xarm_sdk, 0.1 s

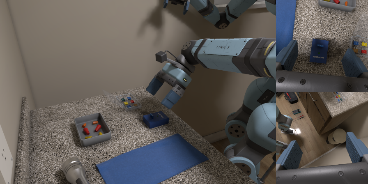R 519 -60 317, -7 73 -68, 87 38 32, 94. L 447 476 95, 50 48 -72, 70 -71 0, 94. Camera 279 1070 407, 34 -84 -43, -93 -36 -3
right.set_servo_cartesian([518.5, -59.8, 316.7, 154.9, -41.4, 130.6])
right.set_gripper_position(850)
left.set_servo_cartesian([447.3, 475.6, 95.2, 179.8, -43.9, 44.7])
left.set_gripper_position(850)

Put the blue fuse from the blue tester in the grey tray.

right.set_servo_cartesian([518.6, -59.7, 316.6, 154.9, -41.4, 130.6])
left.set_servo_cartesian([450.2, 478.0, 88.9, 179.9, -38.8, 44.6])
left.set_gripper_position(488)
